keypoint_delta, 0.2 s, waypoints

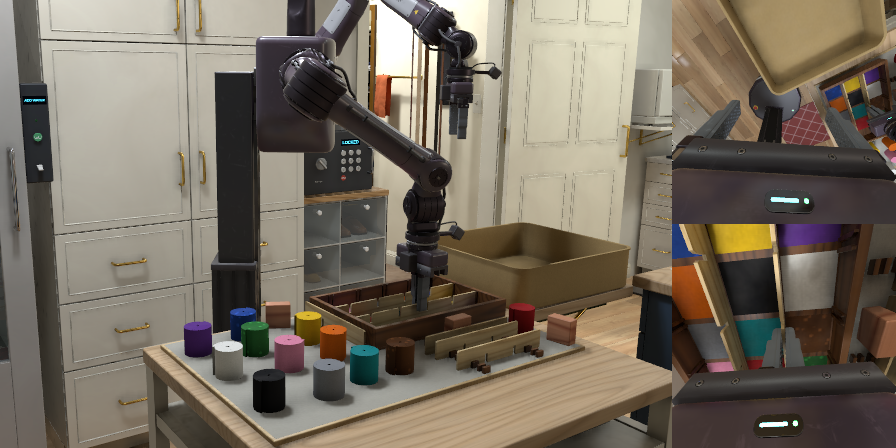R 177 474 1451, -1 100 0, 56 1 -83, 4. L 300 150 1818, 0 100 0, 2 0 -100, 110. Base. Camera 523, 0 21 98, 100 -1 0

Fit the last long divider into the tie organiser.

R500500500494500509506500491 L500500500500500500500500500 B500500500
